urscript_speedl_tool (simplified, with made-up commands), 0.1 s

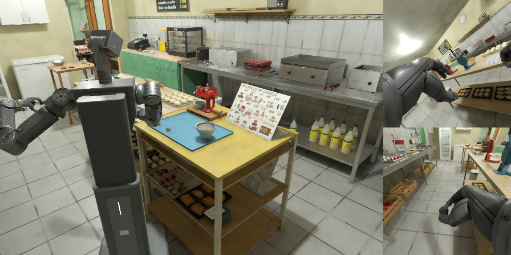R -679 644 1579, -58 77 -28, -44 0 90, 10, tips 13 23 104, 13 52 105, 6 38 54, -9 36 48, -18 35 43. L -941 510 1454, 26 75 61, -10 65 -76, 45, tips 12 -10 105, 20 -68 105, 5 -68 105, -9 -34 56, -18 -32 50. Base. Camera 765, -1 42 91, 100 3 0

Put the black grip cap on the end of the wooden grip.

right: speedl(in_tool([-0.030, -0.014, -0.027, -0.03, 0.09, 0.09]), a=5)
right: rq_move(255)
right: set_thumb([0.000, 0.000, 0.000])
right: set_index([0.006, 0.001, 0.009])
right: set_middle([0.000, 0.000, 0.011])
right: set_ring([0.000, 0.000, 0.000])
right: set_little([0.000, 0.000, 0.000])
left: speedl(in_tool([0.000, 0.000, 0.000, 0.00, 0.00, 0.00]), a=5)
left: rq_move(113)
left: set_thumb([0.000, 0.000, 0.000])
left: set_index([0.000, 0.000, 0.000])
left: set_middle([0.000, 0.000, 0.000])
left: set_ring([0.000, 0.000, 0.000])
left: set_little([0.000, 0.000, 0.000])
set_base([0.000, 0.000, 0.00])
